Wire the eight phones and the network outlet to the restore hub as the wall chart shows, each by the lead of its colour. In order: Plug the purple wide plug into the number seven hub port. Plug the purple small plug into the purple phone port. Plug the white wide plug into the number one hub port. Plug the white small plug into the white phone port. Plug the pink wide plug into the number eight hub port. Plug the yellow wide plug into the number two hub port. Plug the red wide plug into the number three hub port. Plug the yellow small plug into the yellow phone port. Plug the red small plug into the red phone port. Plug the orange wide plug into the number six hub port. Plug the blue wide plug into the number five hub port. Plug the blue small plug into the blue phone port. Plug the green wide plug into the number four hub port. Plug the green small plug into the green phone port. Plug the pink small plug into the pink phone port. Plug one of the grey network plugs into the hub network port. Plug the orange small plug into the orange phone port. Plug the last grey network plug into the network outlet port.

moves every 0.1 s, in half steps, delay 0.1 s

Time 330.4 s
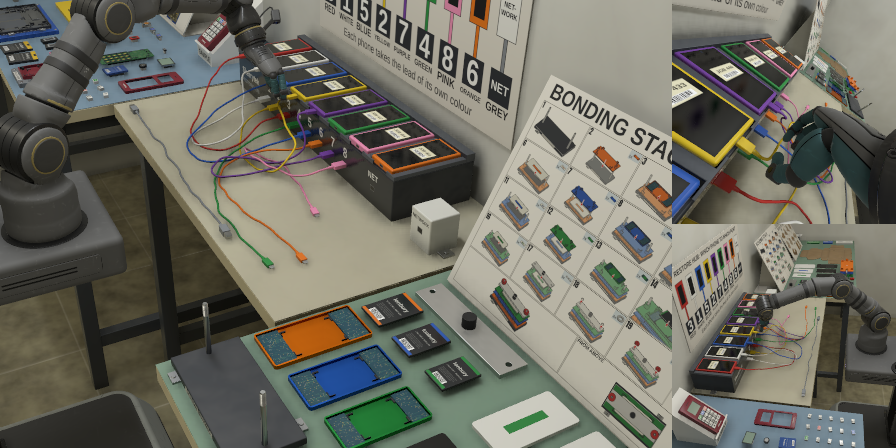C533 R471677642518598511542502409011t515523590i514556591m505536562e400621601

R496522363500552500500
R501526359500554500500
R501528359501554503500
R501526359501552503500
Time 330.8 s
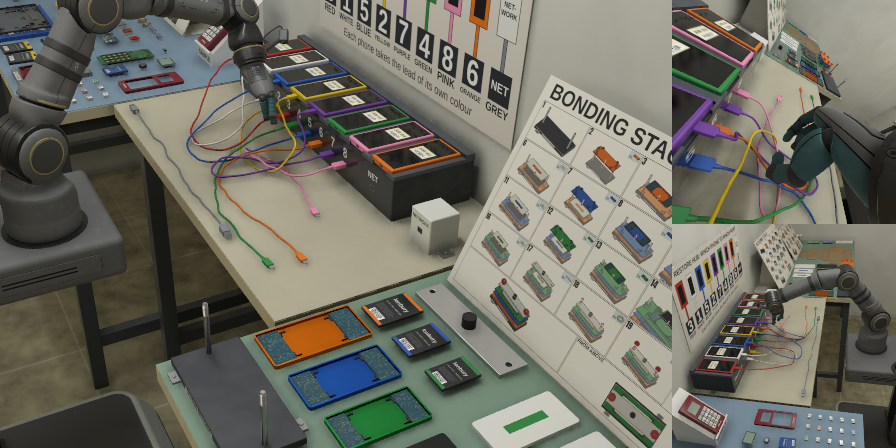C533 R471681616521598505510503401011t515523590i514556591m505536562e397613591

R502526361502552501500
R502526361500552500500
R502528361500554500500
R503528360500554500500e521498466
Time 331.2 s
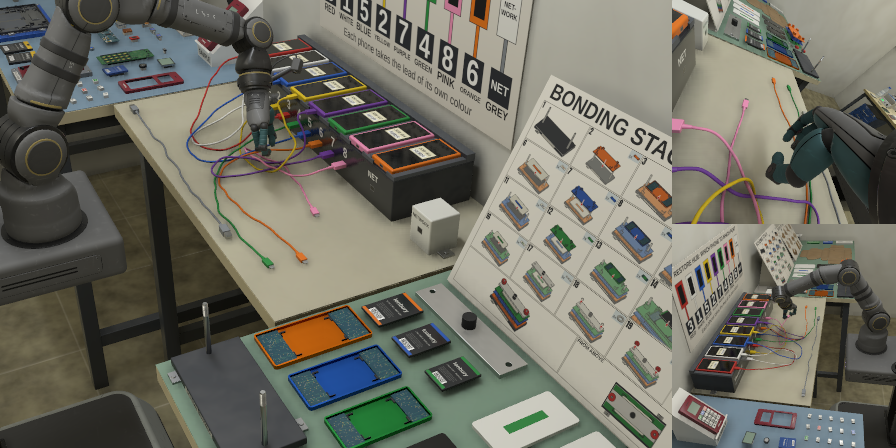C533 R471685595521598500483504402011t515523590i514556591m505536562e398612587

R502526361500554500500
R502526361500552500500
R502526361500552500500
R502528361500552500500
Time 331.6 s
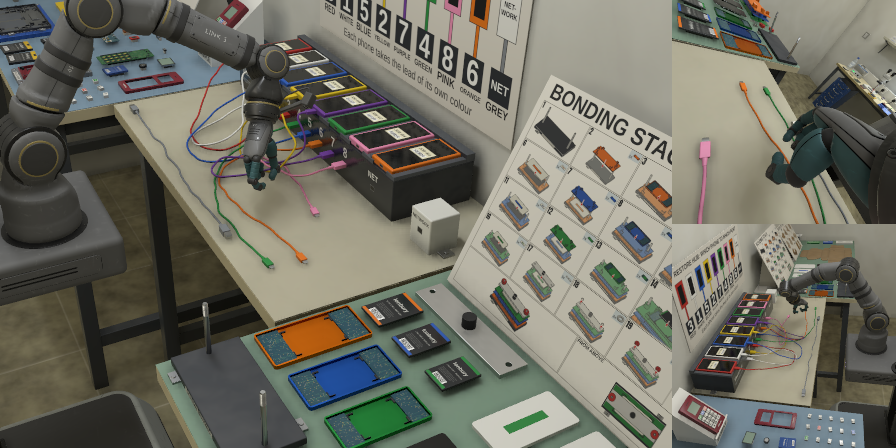C533 R471690571520598494453504412011t515523590i514556591m505536562e402612582

R502528361500552500500
R503526362500552500500
R504524378501546498500
R503518401501538498500
